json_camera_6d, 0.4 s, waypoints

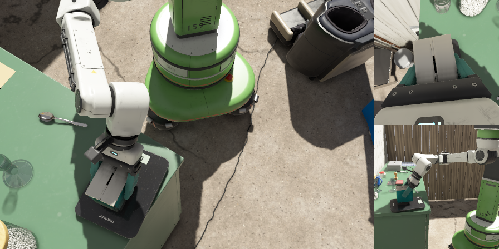R -174 139 837, -25 83 49, -92 -36 15, 76. Camera 917, 0 -41 -91
{"arm": {"position": [-0.174, 0.139, 0.837], "rotation": [-0.307, 0.417, -0.855, -0.919, -0.363, 0.153], "gripper": 0.076}}

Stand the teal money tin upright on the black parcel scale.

{"arm": {"position": [-0.170, 0.144, 0.842], "rotation": [-0.307, 0.416, -0.856, -0.919, -0.362, 0.154], "gripper": 0.071}}
